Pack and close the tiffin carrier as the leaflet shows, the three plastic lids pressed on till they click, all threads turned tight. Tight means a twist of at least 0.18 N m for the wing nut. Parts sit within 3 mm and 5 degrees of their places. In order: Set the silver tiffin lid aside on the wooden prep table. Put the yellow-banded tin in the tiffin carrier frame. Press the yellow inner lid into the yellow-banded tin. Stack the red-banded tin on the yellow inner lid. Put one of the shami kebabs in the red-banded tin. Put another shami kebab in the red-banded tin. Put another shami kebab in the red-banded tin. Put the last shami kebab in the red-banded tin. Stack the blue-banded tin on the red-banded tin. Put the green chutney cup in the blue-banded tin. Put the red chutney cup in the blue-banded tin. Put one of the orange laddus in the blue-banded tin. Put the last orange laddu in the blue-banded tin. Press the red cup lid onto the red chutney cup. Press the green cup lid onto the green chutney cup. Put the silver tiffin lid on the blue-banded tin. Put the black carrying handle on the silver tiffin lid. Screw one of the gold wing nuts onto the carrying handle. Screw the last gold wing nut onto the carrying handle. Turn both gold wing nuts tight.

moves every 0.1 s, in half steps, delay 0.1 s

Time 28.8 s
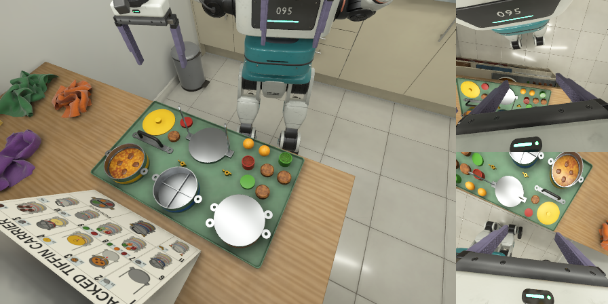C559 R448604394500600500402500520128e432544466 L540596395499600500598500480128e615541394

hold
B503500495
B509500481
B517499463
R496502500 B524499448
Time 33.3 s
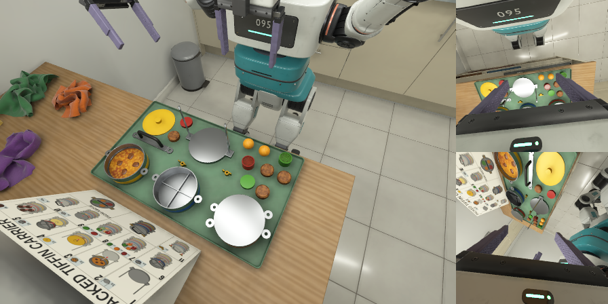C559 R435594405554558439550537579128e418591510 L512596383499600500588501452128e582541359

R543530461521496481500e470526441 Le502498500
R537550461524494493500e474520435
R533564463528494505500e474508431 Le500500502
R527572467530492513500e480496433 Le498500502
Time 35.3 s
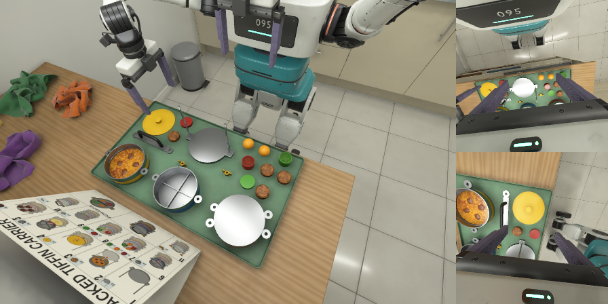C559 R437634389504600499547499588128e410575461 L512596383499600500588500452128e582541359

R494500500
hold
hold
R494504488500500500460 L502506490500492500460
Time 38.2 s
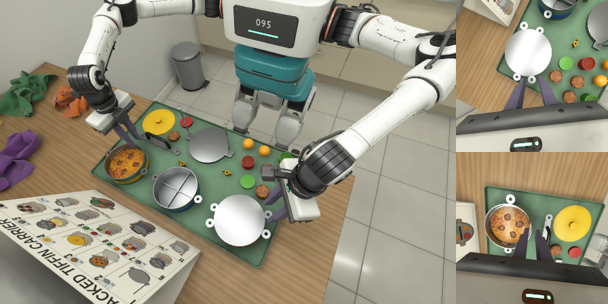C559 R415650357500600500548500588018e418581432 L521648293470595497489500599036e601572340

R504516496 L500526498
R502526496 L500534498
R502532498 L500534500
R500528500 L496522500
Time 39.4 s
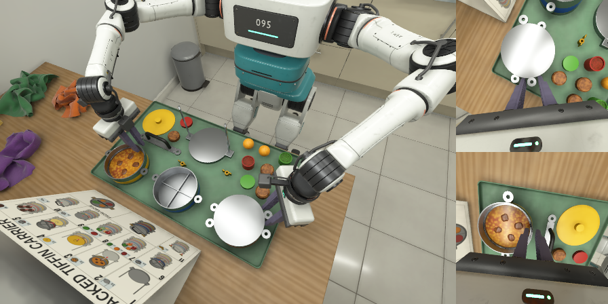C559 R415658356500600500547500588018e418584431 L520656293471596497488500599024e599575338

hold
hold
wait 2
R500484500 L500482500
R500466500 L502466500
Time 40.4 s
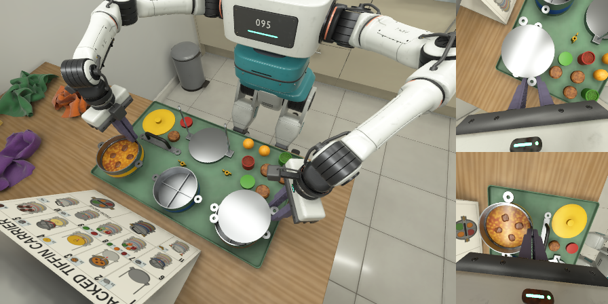C559 R416642356501600501548499588004e419579431 L526648293471596498494500600024e603573340

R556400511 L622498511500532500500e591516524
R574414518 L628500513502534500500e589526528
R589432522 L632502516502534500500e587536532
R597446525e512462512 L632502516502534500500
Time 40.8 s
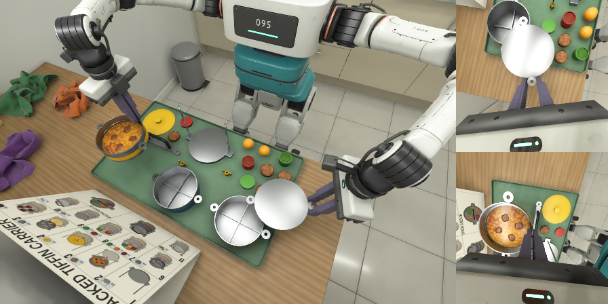C559 R429622360500600500548500588004e422569433 L553648296471595505518500598024e622577345

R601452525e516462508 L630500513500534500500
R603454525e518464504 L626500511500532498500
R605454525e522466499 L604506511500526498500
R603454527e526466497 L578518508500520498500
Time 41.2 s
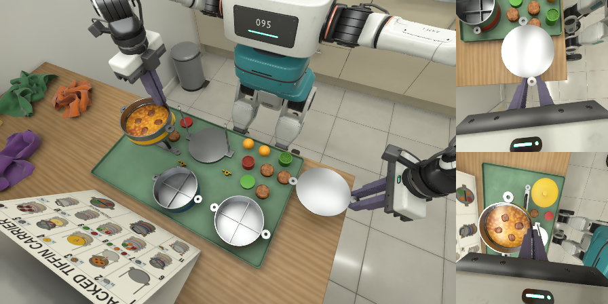C559 R449614365500600501548500588004e425561434 L577648298472595511539500592024e638583353

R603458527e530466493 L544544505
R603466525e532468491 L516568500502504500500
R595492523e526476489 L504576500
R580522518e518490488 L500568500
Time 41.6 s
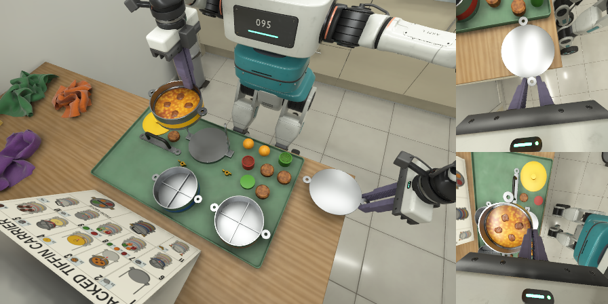C559 R474605371500600500547500588004e432554432 L588659299474595515548499588024e642587355

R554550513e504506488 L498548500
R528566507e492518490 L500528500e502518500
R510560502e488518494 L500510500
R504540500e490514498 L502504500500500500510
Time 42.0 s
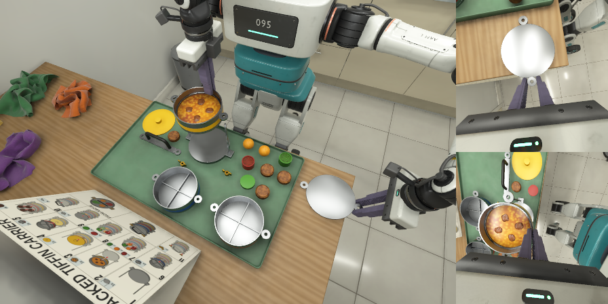C559 R484617374500600501547499588004e434554429 L588668299474595515548500588024e641590354

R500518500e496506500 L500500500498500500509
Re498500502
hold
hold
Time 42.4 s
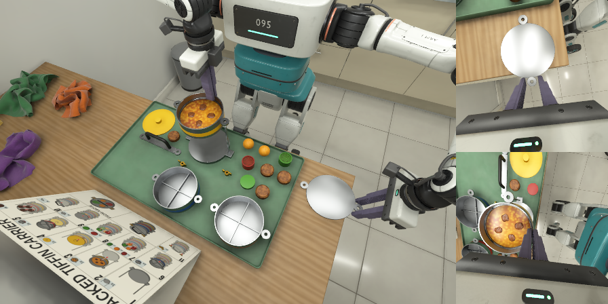C559 R484621374500600501548499588004e433557428 L588668299474596514548500588033e642591355

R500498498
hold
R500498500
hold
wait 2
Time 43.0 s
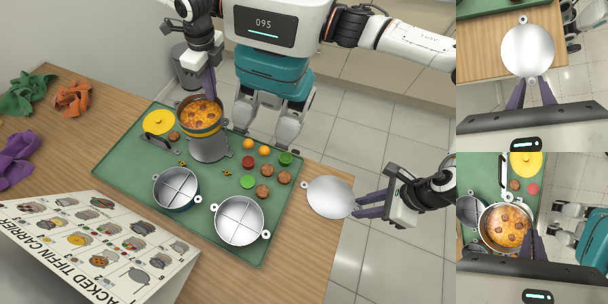C559 R484621374500600501547499588004e433557428 L588668299474596514548500588033e642591355

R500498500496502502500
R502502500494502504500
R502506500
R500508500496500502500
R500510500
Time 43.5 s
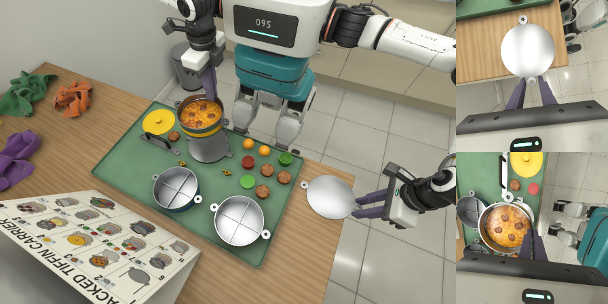C559 R484622374499600499548502588004e433556429 L588668299474596514548500588033e642591355

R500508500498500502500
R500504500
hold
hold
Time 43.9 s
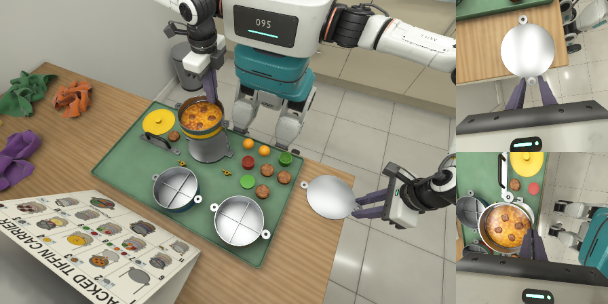C559 R484624374498600498548502588004e432557429 L588668299474596514548500588033e642591355

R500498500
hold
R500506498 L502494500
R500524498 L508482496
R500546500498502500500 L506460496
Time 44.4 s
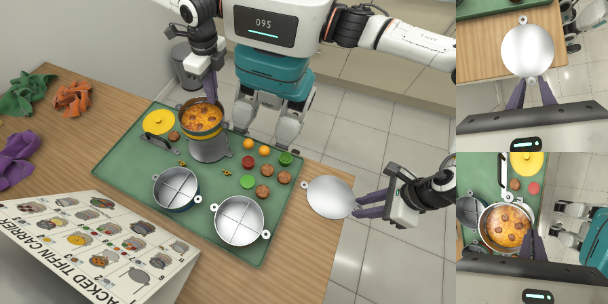C559 R485625374498600498548502588004e432557428 L588668299474596514548500588033e642591355

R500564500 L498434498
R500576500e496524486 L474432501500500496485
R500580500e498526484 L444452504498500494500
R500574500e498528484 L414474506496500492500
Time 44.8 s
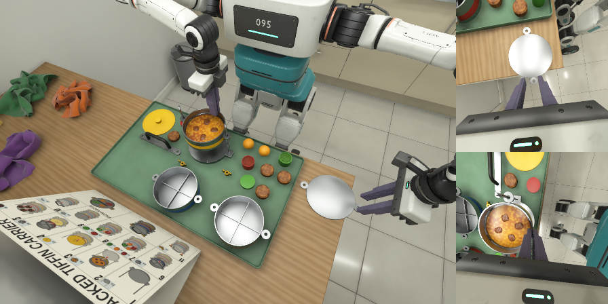C559 R485641374499600498549502587004e430562426 L585655299475596513548500588033e641588355

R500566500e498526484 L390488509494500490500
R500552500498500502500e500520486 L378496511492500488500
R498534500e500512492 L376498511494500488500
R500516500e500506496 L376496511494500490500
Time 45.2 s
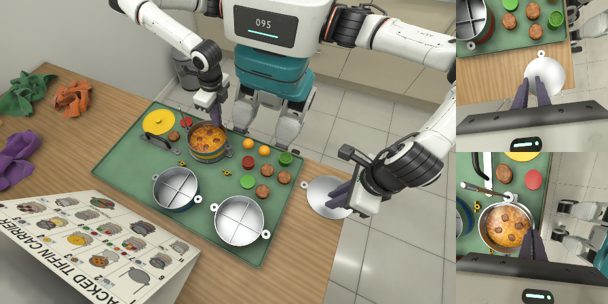C559 R485655374498600498549502587004e430568422 L561653301484598509548500588018e629583347

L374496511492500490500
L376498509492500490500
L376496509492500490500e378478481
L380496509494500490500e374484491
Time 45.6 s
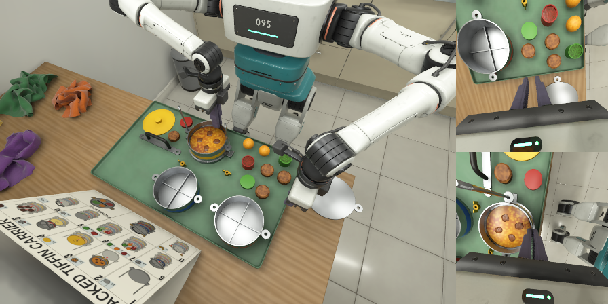C559 R484655374498600498549503587004e430569422 L534652303492600505548499588018e606577339

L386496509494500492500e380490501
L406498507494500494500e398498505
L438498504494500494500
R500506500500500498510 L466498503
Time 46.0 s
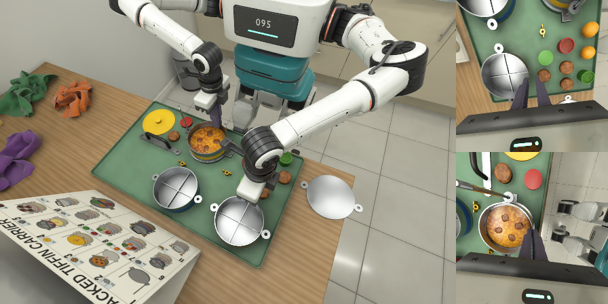C559 R485655374498600498549503587004e430569422 L512651305500600501548499588018e580575338

R500506500500500500509
L498500498
hold
hold
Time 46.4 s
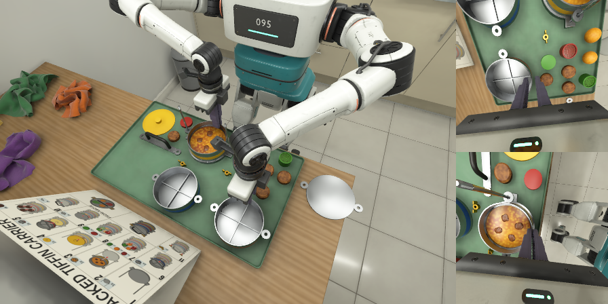C559 R485655374498600498549502587011e430569422 L509651305500600500548500588018e575575339

hold
hold
hold
hold
R500482500 L500516498
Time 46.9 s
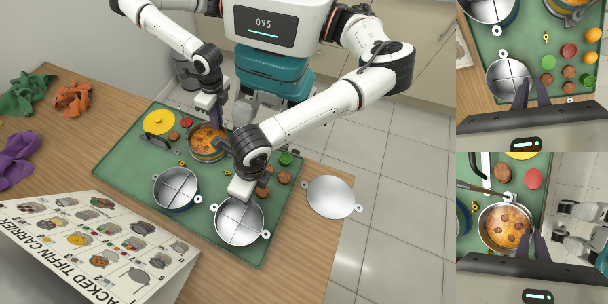C559 R485656374498600498549503587013e430569422 L509651305500600500548500588018e575575339

R500462500 L500532498
R494430500 L500536500
R486406504 L500530500
R460404511e483466550 L500516500
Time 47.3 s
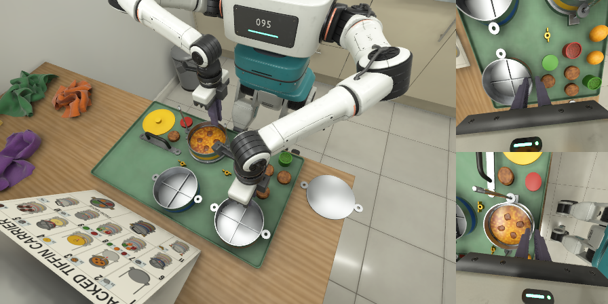C559 R484648374498600498549503587013e430566424 L509656305500600500548500588018e575578338

R431422520502500498523e468478565 L500506500
R401454527
R383486531
R377508535502498500500
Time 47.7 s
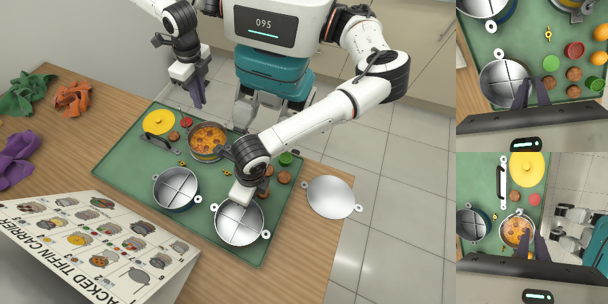C559 R470631377499600498549502587013e423562437 L509659305500600500548500588018e575579338

R377516535e458534577
R379522533502500500500e466532573
R383530531
R403550527
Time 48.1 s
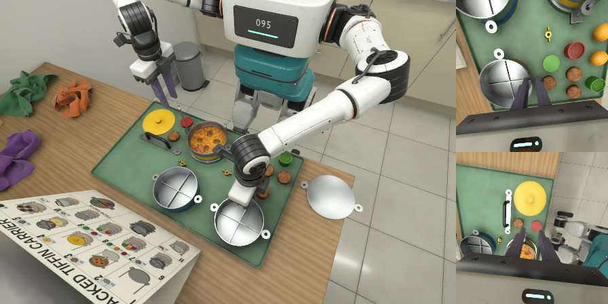C559 R444634385500600499548501588036e413570454 L509658305500600500548500588018e575579338

R429566520
R456576511502500502500
R474578505
R488566504
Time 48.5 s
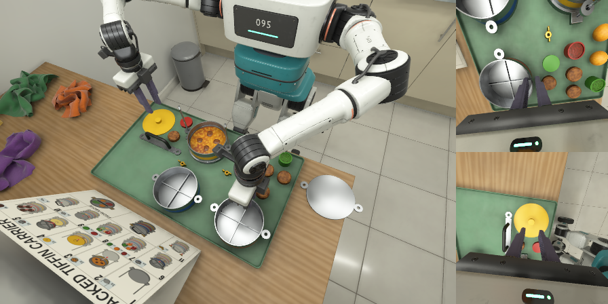C559 R427647389500600500548500588036e409579463 L509658305500600500548500588018e575579338

R496544502 L500500500500500500482
R500522500e500500500
hold
hold
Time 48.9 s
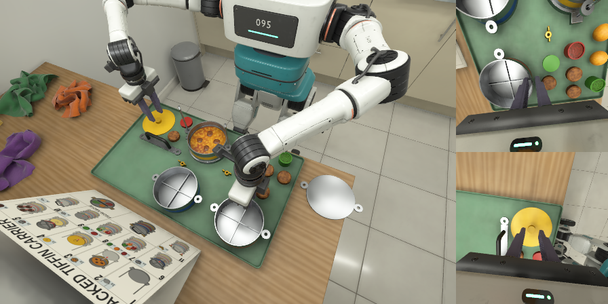C559 R425657390500600500548500587036e408582463 L509658305500600500548500588018e575579338

hold
hold
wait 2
R498508498
R498516498
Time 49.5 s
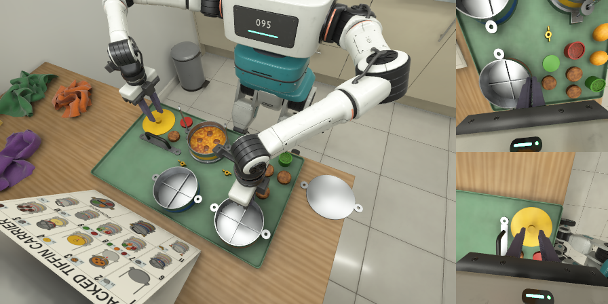C559 R426657390500600500548500588036e408582463 L509659305500600500548500588004e575579338

R498526500
R498532500
R498528500
R500518500
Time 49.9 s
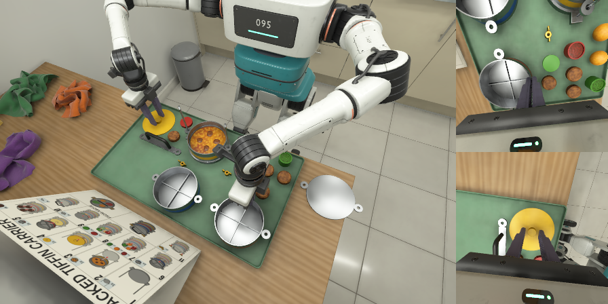C559 R425663390500600500548500588036e408583462 L509659305500600500548500588004e575579338

R500508500
hold
hold
R500500500500500500482
hold
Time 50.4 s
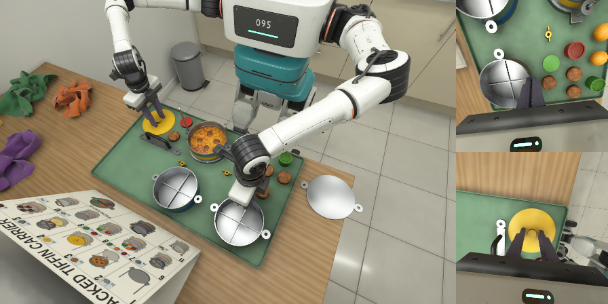C559 R425665390500600500548500588036e408584462 L509659305500600500548500588004e575579338

hold
hold
R500500500500500500491
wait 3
R500484500
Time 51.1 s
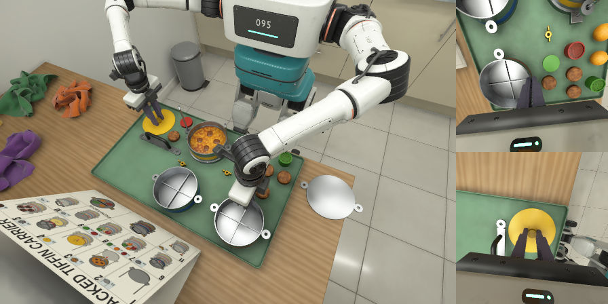C559 R425665390500600500548500587022e408584462 L509659305500600500548500588004e575579338

R500462500
R500428498
R500400498
R504380496e510456502
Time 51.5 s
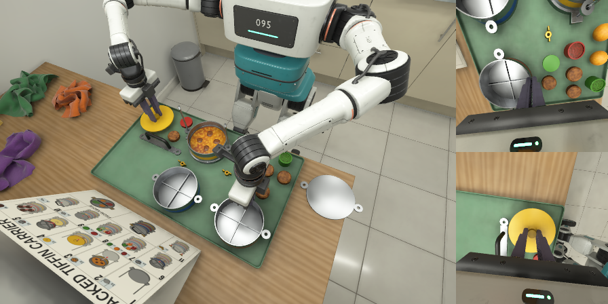C559 R425656389500600500548500587022e408582463 L509659305500600500548500588004e575579338

R512372492e514450490
R535378481e521444471
R557392466e527444453
R581416450e536446435
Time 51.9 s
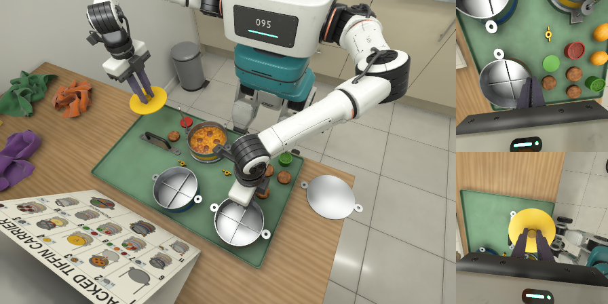C559 R429630387500600500548500587022e411572460 L509659305500600500548500588004e575579338

R598438441500498500500e544450423 L500500500
R606452437e550456419
R608458435e556462419
R608468435e564468420
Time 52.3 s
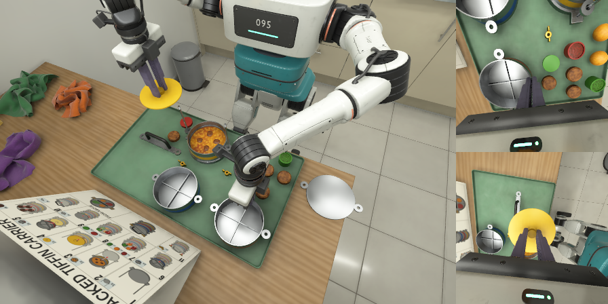C559 R449615375499600500548500588022e421560444 L509659305500600500548500588004e575579338

R606480437e568474424
R587512446
R565544460
R539570475
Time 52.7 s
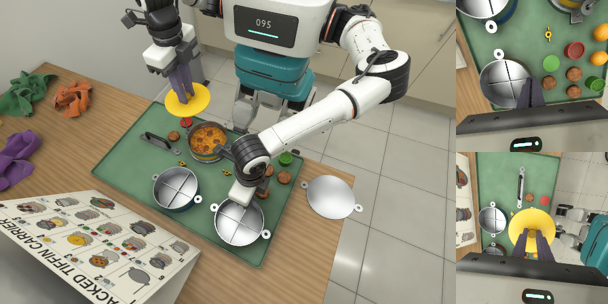C559 R471611362499600501548500588022e435555427 L509659305500600500548500588004e575579338

R518582488
R506588496
R500588500
R498588500e486532492
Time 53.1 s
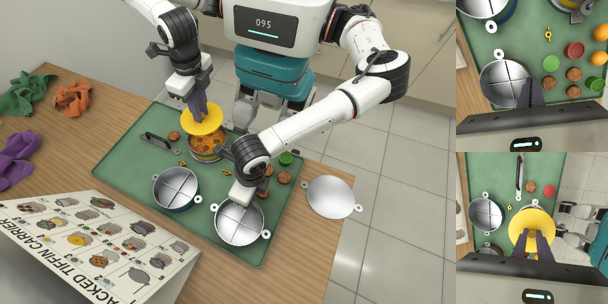C559 R476628359500600500548500588022e435561422 L509659305500600500548500588004e575579338

R498584500e490528492
R500568500
R500546500
R500522502
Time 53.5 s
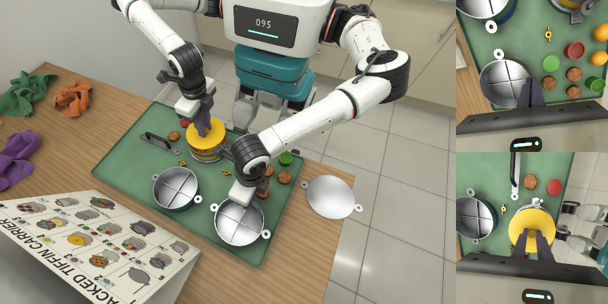C559 R476646359500600500548500588022e433568420 L509659305500600500548500588004e575579338

hold
hold
hold
hold
R500504500
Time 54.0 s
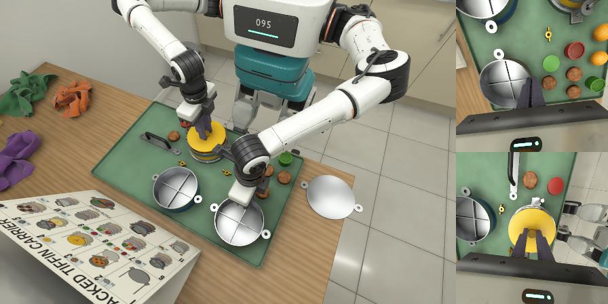C559 R476649359500600500548500588022e432569419 L509659305500600500548500588004e575579338

R502508500
R502510500
R500510500
R500510500
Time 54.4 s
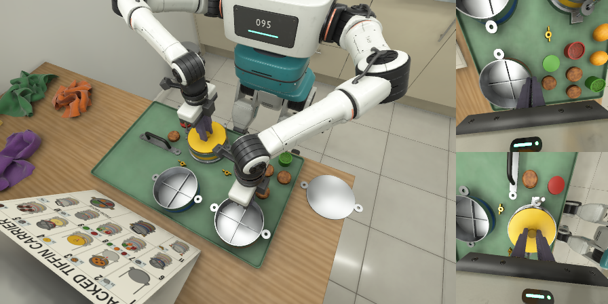C559 R476650359500600500548500588022e432570419 L509659305500600500548500588004e575579338

R500508500
R500504500
hold
hold
R500510500
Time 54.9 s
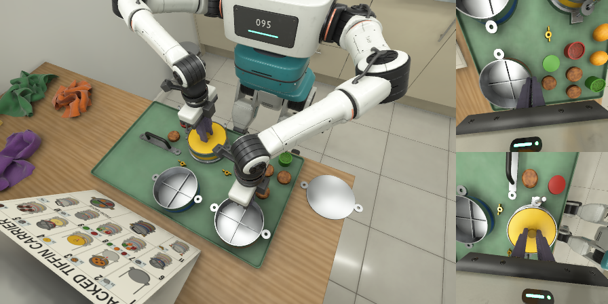C559 R476652359500600500548500588022e432571419 L509659305500600500548500588004e575579338

R500520500
R500522500
R500518500
R500520500
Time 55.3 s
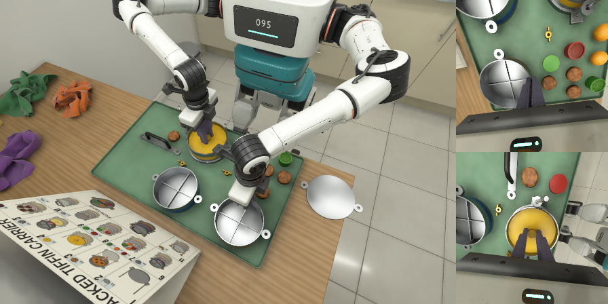C559 R476655359500600500548500588022e432572418 L509659305500600500548500588004e575579338

R500528500
R500532500
R500536500
R500538500
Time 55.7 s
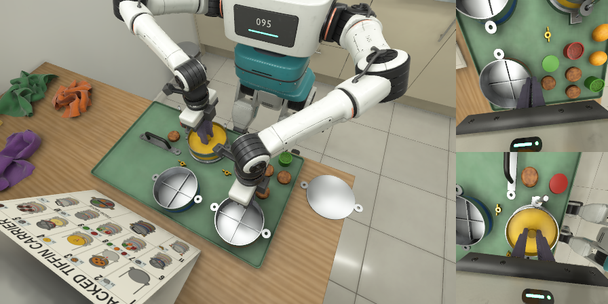C559 R476655359500600500548501588023e432573418 L509658305500600500548500588004e575579338

R500536500
R500528500
R500518500
R500508500
R500500500
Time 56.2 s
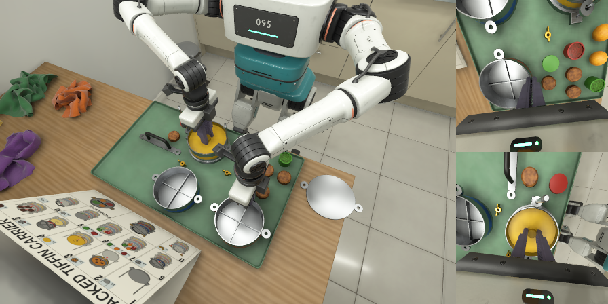C559 R476655359500600500548500588023e432573418 L509659305500600500548500588004e575579338

R500498500
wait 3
R500498500500500500510
R500498500500500500507
hold
hold
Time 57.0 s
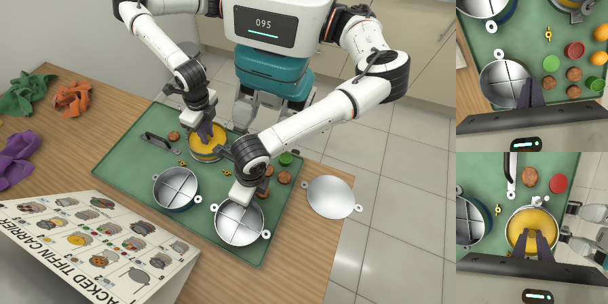C559 R476655359500600500548500588022e432573418 L509659305500600500548500588004e575579338

hold
hold
hold
hold
R500486500 L500484500
